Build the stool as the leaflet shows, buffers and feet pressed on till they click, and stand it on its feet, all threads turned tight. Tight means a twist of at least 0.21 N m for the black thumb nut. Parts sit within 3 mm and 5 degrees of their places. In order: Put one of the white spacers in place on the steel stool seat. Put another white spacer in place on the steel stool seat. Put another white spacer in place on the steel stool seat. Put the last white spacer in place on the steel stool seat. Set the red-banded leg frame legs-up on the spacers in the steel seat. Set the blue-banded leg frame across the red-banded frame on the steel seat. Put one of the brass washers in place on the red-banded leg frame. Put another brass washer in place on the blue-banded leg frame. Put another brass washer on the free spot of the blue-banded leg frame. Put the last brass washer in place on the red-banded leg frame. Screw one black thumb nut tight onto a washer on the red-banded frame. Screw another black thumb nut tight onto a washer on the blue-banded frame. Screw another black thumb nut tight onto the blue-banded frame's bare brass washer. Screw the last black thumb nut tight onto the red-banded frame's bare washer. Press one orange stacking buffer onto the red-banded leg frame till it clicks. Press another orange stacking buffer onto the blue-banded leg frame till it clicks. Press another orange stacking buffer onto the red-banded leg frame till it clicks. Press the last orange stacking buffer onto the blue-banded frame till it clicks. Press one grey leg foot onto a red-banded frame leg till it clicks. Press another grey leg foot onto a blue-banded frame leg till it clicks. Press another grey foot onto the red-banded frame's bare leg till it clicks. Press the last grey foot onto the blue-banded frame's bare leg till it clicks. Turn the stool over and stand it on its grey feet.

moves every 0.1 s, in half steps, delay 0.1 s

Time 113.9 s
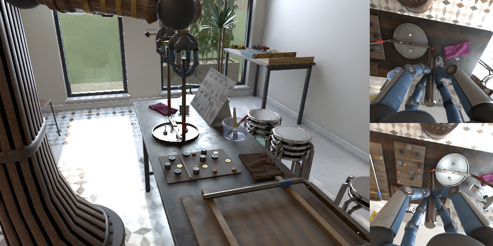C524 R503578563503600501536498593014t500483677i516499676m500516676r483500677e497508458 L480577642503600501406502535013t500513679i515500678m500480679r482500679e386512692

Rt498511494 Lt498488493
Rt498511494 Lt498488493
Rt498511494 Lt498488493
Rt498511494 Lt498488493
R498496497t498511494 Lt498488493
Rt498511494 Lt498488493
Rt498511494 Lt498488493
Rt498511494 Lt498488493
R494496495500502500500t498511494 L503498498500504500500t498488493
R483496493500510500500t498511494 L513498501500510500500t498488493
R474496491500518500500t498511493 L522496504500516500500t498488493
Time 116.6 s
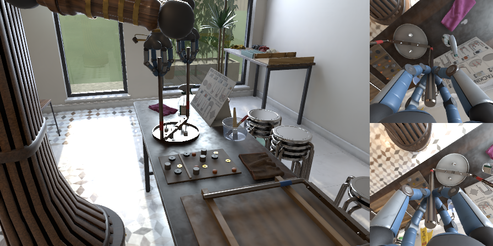C524 R474577565503600498589498546014t500483677i516500676m500516676r483500677e496515465 L510577640503600499454502589013t500513679i515500678m500480679r482500679e411507681

R471498514500522500500t498511494 L526496481500520500500t497488493
R472498515500522500500t498511494 L526496481502522499500t497488494r526501484
R472498515500522500500t498511494 L526496479500522497500t497488493
R472498515500522500500t498511494 L522496476499522498500t497488493i485492491
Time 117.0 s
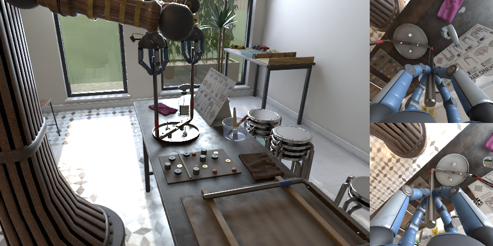C524 R469577569502600498595498532014t500483677i516499676m500516676r483500677e496517470 L515577637502600498468502595013t500514679i516500679m500480679r483500679e416507678

R473498517500522500500t498511494e498504528 L522496476500522500500t497488493r525500484
R474496519502522499500t498511493e498502528 L521496475502522499500t497488493i484498491m498527483
R475496520502522499500t498511493e497508527 L521496475500522497500t497487493
R475498520501522502500t498511493e498500528 L520496473499522498500t497487493i484500491r525499484
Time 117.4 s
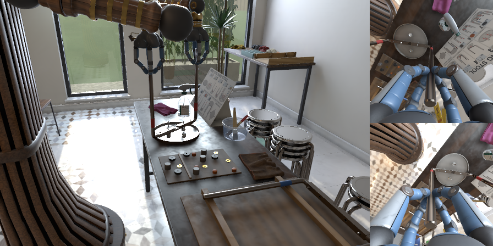C524 R463577573503600498599498515014t500483677i516499676m500516676r483500677e495518476 L521577632502600498485502599013t500514679i516496679m500481679r483500679e422506674

R478498521500522500500t498511494e503478528 L517496473500520500500t497487493
R483498517500518500500t498511494e505466524 L514496478502516499500t497487493i484500491
R490496507t498511494e503480510 L507496485502510499500t497487493i484501491r525498485
R496496501t498511494e502496499 Lt497487493
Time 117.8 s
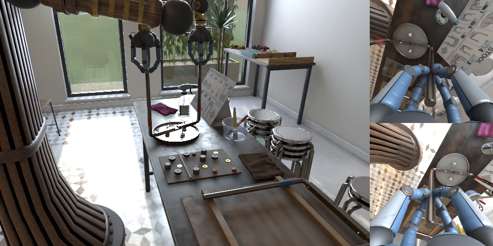C524 R459578578502600497600498500014t500483677i516499676m500516676r483500677e496513483 L525578628502600498500502600013t500514679i516496679m500481679r483500679e427505670

R499500496t498511493 L496498498499498498500t497487492
Rt498511494 Lt497487492i484502491r525497484
Rt498511494 L497498500t497487492
Rt498511494 Lt497487493i484503491
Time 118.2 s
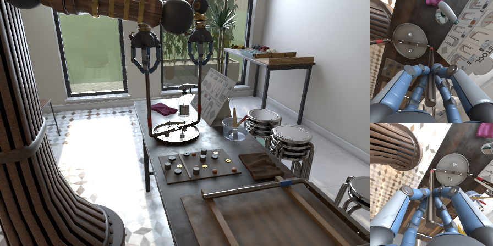C524 R459578578502600497600498500014t500483677i516499676m500516676r483500677e496513483 L525578628502600498499502600013t500514679i516497679m500481679r483500679e427506670

Rt498511493 Lt497487493
Rt498511493 Lt497487493
Rt498511493 Lt497486493i484504491
Rt498511494 Lt497486493r525496485
Rt498511494 L496496495t497486492
Rt498511494 Lt497486492i484505491r525496484
Rt498511494 Lt497486492
Rt498511494 L496496498498500501500t497486492i484506491
Rt498511494 Lt497486492
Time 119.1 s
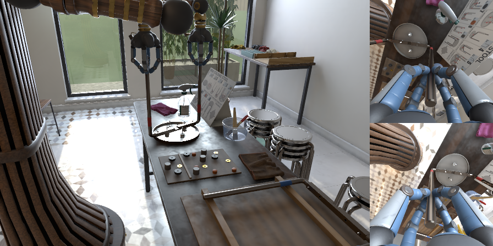C524 R459578578502600497600498500014t500482677i516499676m500516676r483500677e496513483 L525578628502600498499502600013t500514679i516497679m500481679r482500679e427506670

R498500497t498509495i485501491m501487493r513500493 Lt498488493i486504492m498523486r522496487
Rt499504498i493500496m500495497r506500497 Lt499495497i494502497m499510495r509498495
Rt500499500i501500500m500501500r499500500 Lt500501500i500499500m500499500r499500500
Rt500499500i501500500m500501500r499500500 L498498497t500501500i501500500r499500500
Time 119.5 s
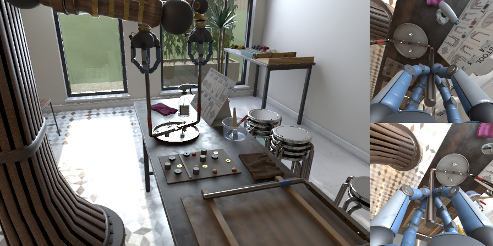C524 R459578578502600497600498500016t500481677i517499677m500517676r482500677e496514483 L525578628502600497499503600015t500515680i517497679m500480680r481500680e427506670

Rt500498500i501500500m500501500r498500500 Lt500501500i502500500m500499500r499500500
Rt500498500i502500500m500502500r498500500 Lt500502499i502500499m500498499r499500499
Rt500495500i505500500m500505500r496500500 Lt500505499i504500499m500496499r496500499
R498498497t500489501i512500501m500513501r489500501 Lt500512499i510502500m500491499r490500499
Rt500487501i514500502m500514502r486500501 Lt500515500i514502501m500487500r485500499
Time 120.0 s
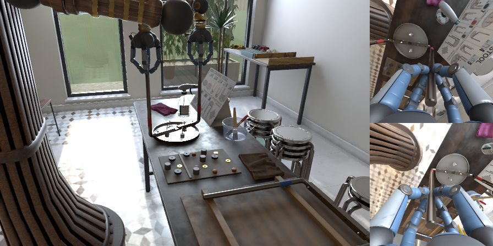C524 R459578578502600497600498500025t500477677i521499677m500521676r478500677e496514483 L525578628502600497499503600023t500520679i520497678m500476679r478500679e426506670

Ri512501502m500512502r489500501 Lt500514500i514502501m500486500r487500500
Lm500492500r493500500
Rt500498501r497500501 Li505501500m500498500
hold
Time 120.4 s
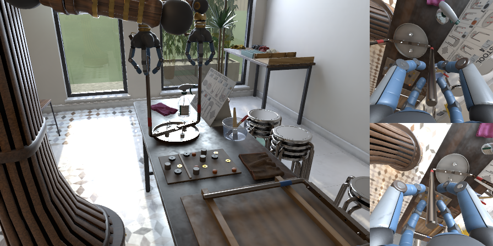C524 R459578578502600497600498500049t500465678i534500679m500534679r466500678e496514483 L524578628502600497499503600052t500535679i534499679m500463678r465500678e426506670

Rt500499500
R498496497 L498496497
hold
hold
R499480498 L498478497
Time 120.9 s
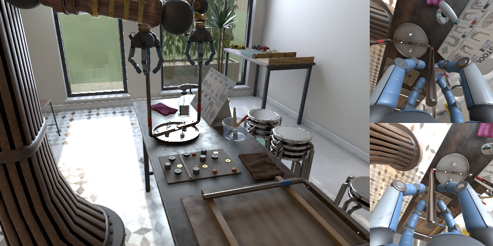C524 R459578578502600497600498500052t500464679i535500679m500535679r465500679e496513483 L524578628502600497499503600052t500536679i536500679m500464678r464500678e426506670

R499456498 L499454498e509472496
R498436497 L499434498
R496426495e506442505 L498424497
R498422497e508416501 L496420495
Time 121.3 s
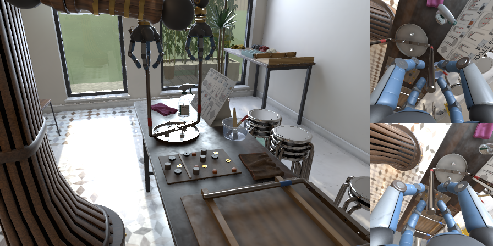C524 R459569578502600497600498500052t500464679i535500679m500535679r465500679e496509484 L525569628502600497499503600052t500536679i536500679m500464678r464500678e427501671

R499422498e506424498 L498422497
R499432498500500500500e503450500 L500432497
R499444496 L499444496
R499466496 L499464496
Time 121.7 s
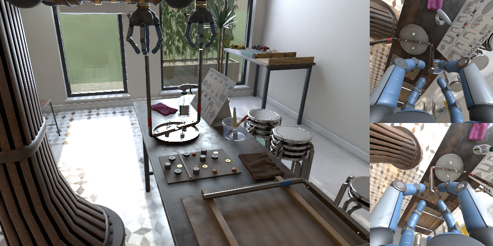C524 R459552578502600498600498500052t500464679i535500679m500535679r465500679e497492484 L525551628502600497499503600052t500536679i536500679m500464678r464500678e427491671

R499488498
hold
hold
hold
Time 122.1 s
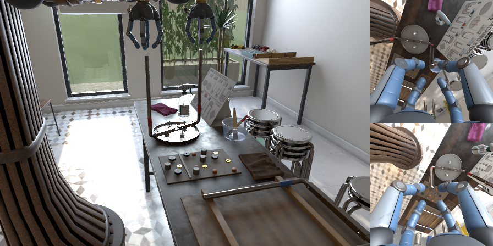C524 R459549578502600497600498500052t500464679i535500679m500535679r465500679e497491484 L525549628502600497499503600052t500536679i536500679m500464678r464500678e428491670

B500497500
B501492500
B502485500
B503477500
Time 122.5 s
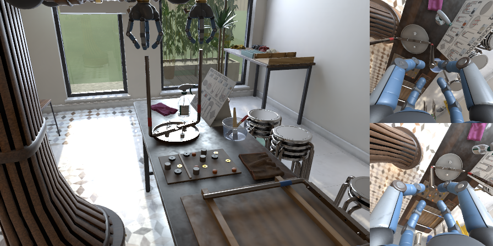C524 R459549577502600497600498500052t500464679i535500679m500535679r465500679e498491483 L525549627502600497499503600052t500536679i536500679m500464678r464500678e428491669

B503470500
B504464500
R498498494 B505458500
B505453500
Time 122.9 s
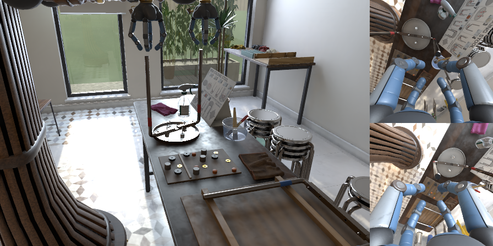C524 R465549564502600497600498500052t500464679i535500679m500535679r465500679e503491470 L530549614502600497499503600052t500536679i536500679m500464678r464500678e433490657

B506448500
B506444500
B507440500
B507437500
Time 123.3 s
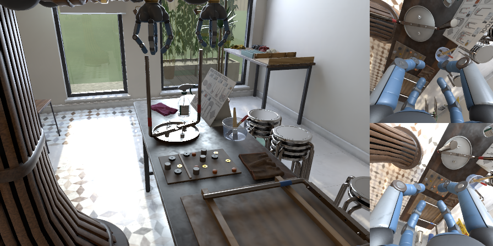C524 R473549543502600497600498500052t500464679i535500679m500535679r465500679e512491449 L539549593502600497499503600052t500536679i536500679m500464678r464500678e442490636

B507434500
B507432500
B508431500
B508430500
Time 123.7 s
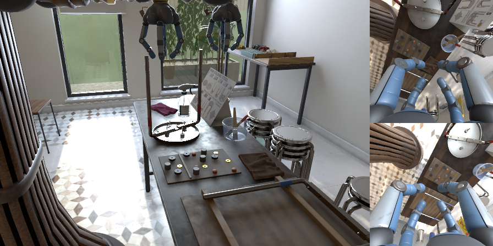C524 R484549515502600497600498500052t500464679i535500679m500535679r465500679e523491422 L550549566502600497499503600052t500536679i536500679m500464678r464500678e453491608

B508431500
B508432500
B507434500
B507436500
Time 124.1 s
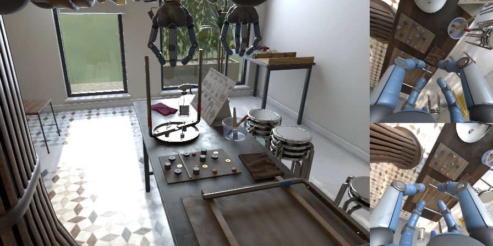C524 R498549483502600497600498500052t500464679i535500679m500535679r465500679e537491387 L563549533502600497499503600052t500536679i536500679m500464678r464500678e467491573

B507439500
B506442500
L497498500 B506447500
B506452500
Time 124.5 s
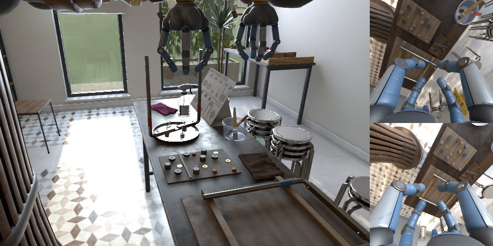C524 R508549458502600497600498501052t500464679i535500679m500535679r465500679e547491362 L573549508502600497499503600052t500536679i536500679m500464678r464500678e477491548

B505458500
B504463500
B503469500
B502476500
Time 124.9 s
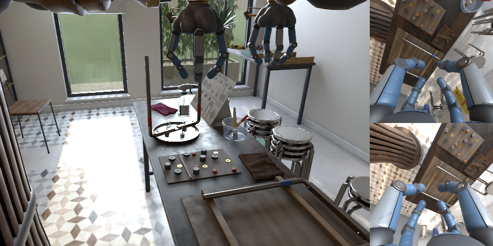C524 R515549440502600497600498500052t500464679i535500679m500535679r465500679e553491346 L580549491502600497499503600052t500536679i536500679m500464678r464500678e483490532

R496498501 B502483500
B501490500
hold
hold
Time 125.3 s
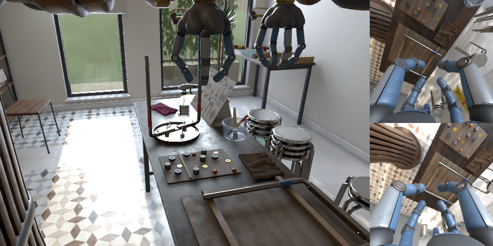C524 R517549434502600498600498501052t500464679i535500679m500535679r465500679e555491342 L582548484502600497499503600052t500536679i536500679m500464678r464500678e485490528

hold
hold
hold
hold
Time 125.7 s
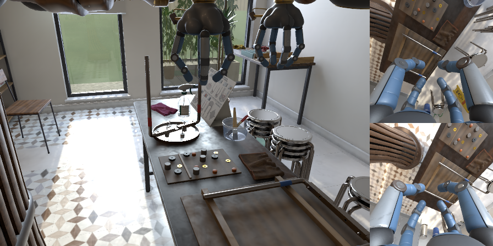C524 R517549435502600497600498501052t500464679i535500679m500535679r465500679e555491342 L582549486502600497499503600052t500536679i536500679m500464678r464500678e485491528

R509516481500492497500t500503500i497500500m500497500r503500500 L489514488500492497500t500497500i497500500m500502500r502500500
R519534469498484494500t500505500i495500500m500495500r505500500 L476534483498484494500t500495500i495500500m500504500r504500500
R530550456499478491500 L465552478499478491500i495500500
R537562446497474490500t500504498i493500497m500493497r507500497 L457564474497474490500t500497500m500504500r504500500e463548527
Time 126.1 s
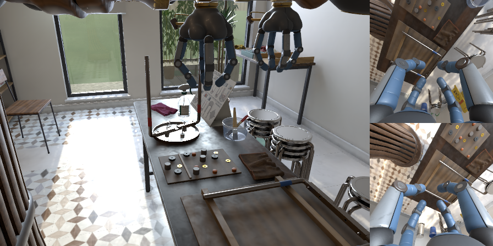C524 R519553432504600497600496507047t500467679i533500679m500533679r467500679e556493338 L580552483504600497493504600048t500533679i534500679m500466678r466500678e483494530

R543568440496472488500t500515493i478500489m500478489r522500489 L453572469496470488500t500491496i487500494m500512495r512500495e460554526
R544570438498470487500t500504499i494500498m500494498r506500498e498522432 L454572467496468488500t500499500i499500500m500501500r501500500e464554521
R544570438498470487500t500508496i488500494m500488494r512500494e497520428 L453574465496468488500t500496498i492500497m500507497r507500497
R546568437498470487500t500492504i512500506m500512506r487500506e494514430 L453574465496468488500t500504502i506500503m500496503r496500503
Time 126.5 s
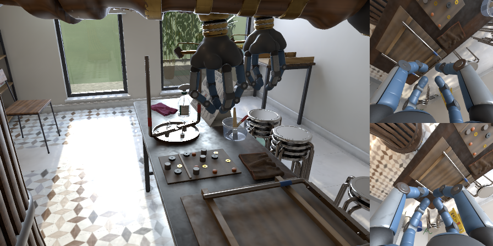C524 R529568420514599497595488528020t500478674i518500673m500518672r482500673e556499324 L571568478514599497471507595033t500526677i525500676m500474676r474500676e473505536

R543570437496470488500m500512506 L452574468496468488500i505500502
R544568438496470488500i512500506 L452574468498468487500
R544570438498470487500 L454574467498470487500
R543570437498470487500e483512428 L454574467496470488500r499500500
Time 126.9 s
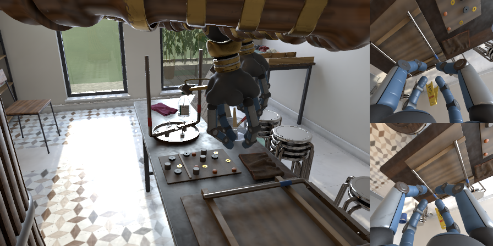C524 R540584406523597499584480550038t500471678i528500678m500529678r471500678e554502309 L561585471525597500449513585039t500530679i529500679m500471679r471500679e465519539

R542570438496470488500e483504436 L454576467496468488500
R543570440497470490500e481506435 L454576467497468490500
R544572441499472488500e478510439 L456578470497472490500
R542574442499474488500e479512446 L461580474497474490500
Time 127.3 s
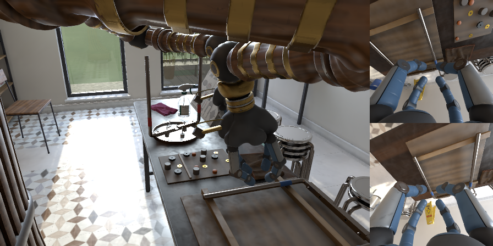C524 R551600393532595503568475569040t500470679i530500679m500530679r470500678e550504293 L551603463533594504432521570040t500530679i530500679m500470679r470500679e457535537

R537580449497476490500e481520457 L466584477499478491500
R532586455499478491500e482528468 L472586481500482493500
R526590464500482493500 L477588485500484493500
R519594472498486494500 L481588487499488496500
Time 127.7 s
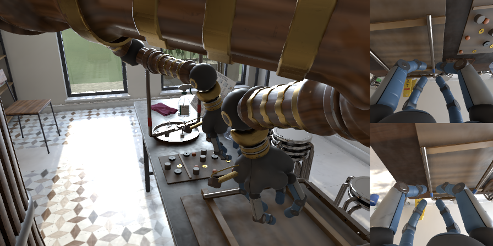C524 R561621381538592509549471582040t500470679i530500679m500530679r470500678e545511282 L544624458539591510421528555040t500530679i530500679m500470679r470500679e448554530

R510596480499490496500e488556501 L486584491499492498500
R506590488500494497500e490554507 L490578497499496498500
R504572495e493548510 L494562499
R499550498e493540510 L497542500
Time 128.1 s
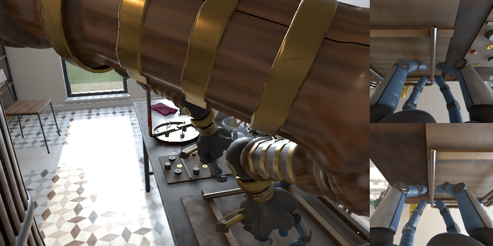C524 R564640377540591511543470585041t500470678i530500679m500530679r470500678e543520282 L542641457540591511419530551040t500530679i530500679m500470679r470500679e445561526

R497524500e497518507 L497520500
R497504500
hold
hold
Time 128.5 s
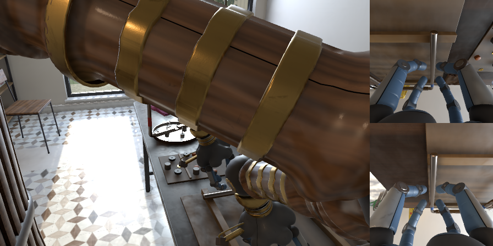C524 R564647377540591511543470585041t500470679i530500679m500530679r470500678e542525283 L542647457541591511419530551040t500530679i530500679m500470679r470500679e444563525

hold
hold
R498498501 L498500501
R500498503 L500500503
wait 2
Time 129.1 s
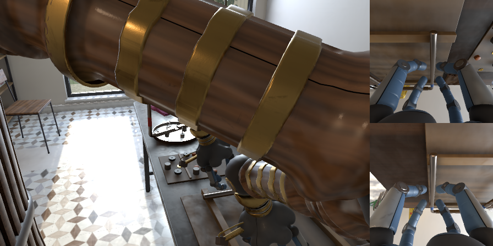C524 R564647377540591511543470585041t500470679i530500679m500530679r470500678e542525283 L542647457541591511419530551040t500530679i530500679m500470679r470500679e444563525

hold
R507520503 L504518502
R514540505 L514540505
R516546508 L517546507
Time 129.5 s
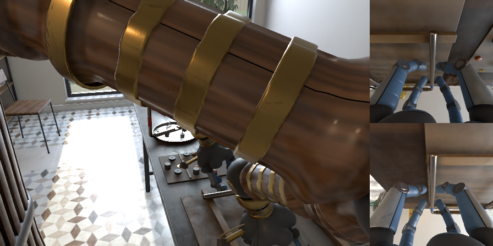C524 R566651378540591511543470585040t500470678i530500679m500530679r470500678e542528285 L543651458540591511419530551040t500530679i530500679m500470679r470500679e445565523

R515542507 L517542507e514508485
R514536505 L514536505e515508487
R512530503 L512530503e511510487
R511528502 L510526503e509510486
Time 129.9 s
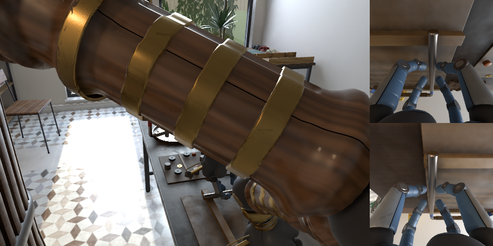C524 R570660380540591511543471585040t500470678i530500679m500530679r470500678e541534288 L547660459540591511419530551040t500530679i530500679m500470679r470500679e447567521

R510524503 L510524503e509508486
R504514502 L504516502e509504491
L500504500
R499498498
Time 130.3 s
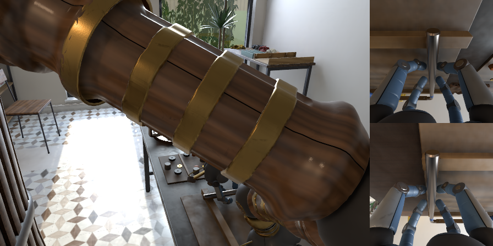C524 R571664380540591511543470585040t500470678i530500679m500530679r470500678e541536290 L549664459540591511419530551040t500530679i530500679m500470679r470500679e448568519

hold
Rt500502500i497500500m500497500r502500500 Lt500497500i497500500m500503500r503500500
Rt500508500i495500500m500491500r507500500 L497496500t500492500i492500500m500505500r508500500
R499496498t500510501i494500500m500494500r510500501 Lt500490500i493500500m500506500r505500500
Rt500504500i494500499m500499499r505500500 Lt500495500i494500500m500506500r501500500
R497500500i494500500r505500500 L499500498t500501500i495500500m500503500
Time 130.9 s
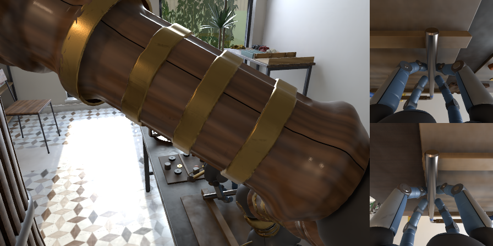C524 R571664380540591511543470585028t500478680i525500679m501525680r476499680e541536289 L549664460541591511419530551028t500523679i524500679m500475679r475500679e447568519

Rt500503498i497500498m499493497r504501497 Lt500497498i495500497m500505497r506500497
Rt500506498i495500497m499490497r507501496 Li497500497
Rt500504498i497499497m499493498r505501497 Li499500498m499503498r506499498
Rt500503499 Li498501499
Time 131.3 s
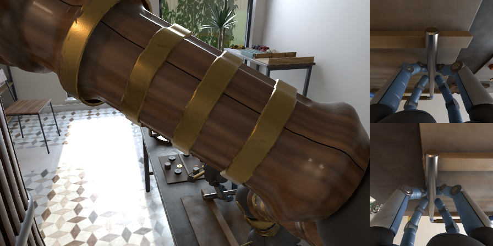C524 R571664380540591511543470585025t500479679i522501678m501524679r477499679e541536289 L549664459541591511419530551026t500523679i522500678m501477678r476501678e448568519

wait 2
Ri497500499
R497498500
hold
Rt500504498m498495498
Lt500496498m497503498
hold
R497488500m498494498r505503498 L500488500i497501498
R500468500i496499499e511476502 L500468500m497503499r505498498
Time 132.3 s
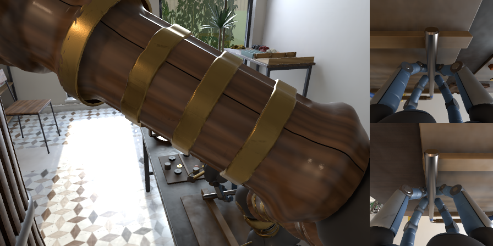C524 R571663380540591511543470585025t500479679i523500678m501523679r477498679e541536289 L549663459541591511419530551025t500522678i522500678m501477678r476501678e448567519

R503454500e514464499 L501454502
R504448502e513462498 L504448502m497504499
R507446503m497493497e513462498 L508444501i497501499m497505498r505498498
R511442505e513460498 L511442502
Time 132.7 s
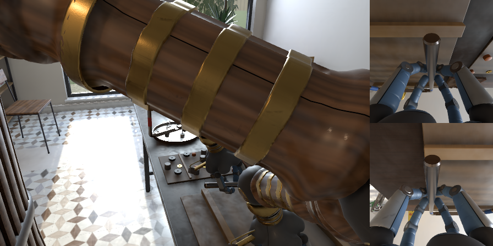C524 R572654380540591511543470585023t500480678i521500678m502523679r478498679e543529288 L550654460541591511419530551024t500520678i521500677m500477679r477501678e448564522

R512440503i499499499e512460499 L512440503
R511436502m496493497e512454499 L510438503i499501500r506498497
R512434503r506503498e513450501 L512434503
R514432505i499500499r504501498e512448499 L515430504i499500499r504499498
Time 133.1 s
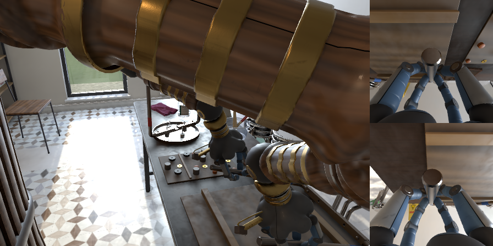C524 R575640381540591511543470585021t500480678i521500678m500521678r479500678e545520286 L553640461541591511419530551022t500520678i521501678m499478678r479500678e451559525

R519428506m498495497e511446502 L521428505i498500499m500503498r502499499
R526426506t500503498e511444505 L526426506
R531426509500500503500m500497498r502500499e511440509 L531426509500498503500i497500499r501500500
R534426510497500507500e512432513 L534428510499500508500t500498499m501500500r502500499
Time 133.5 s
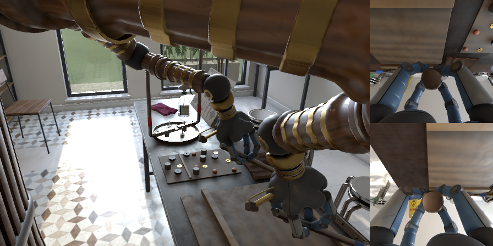C524 R582623383540591511543471585019t500480678i521500678m498518677r481500677e548504286 L559622462540591511419529550020t500520678i520500677m499480676r480500677e458550528

R540428511495500511500i497500499m502499500r502500499e512434521 L540430511498500511500
R544430513497500512500e511436526 L544432513498500511500i499501499r503501499e535476497
R548434512497500512500e510444527 L547434513497500512500m501502500e553456491
R549434514497500512500e508454529 L549436514497500512500e560440491
